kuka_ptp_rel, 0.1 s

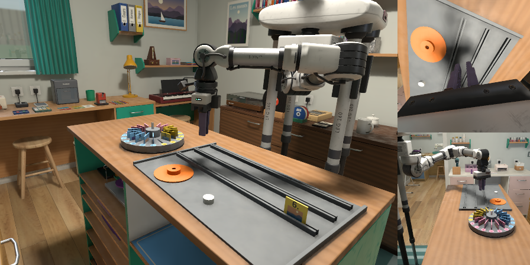R joints -42 103 85 110 77 89 2, 689 -118 113, 1 -1 -100, -94 -33 0, 14. Torso joints 626. Base. Camera 1288 346 336, -74 -60 -29, -63 77 2

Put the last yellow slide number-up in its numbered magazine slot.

PTP_REL {A1 -2.45, A2 -0.53, A3 -0.18, A4 -0.82, A5 0.44, A6 0.48, A7 5.82}
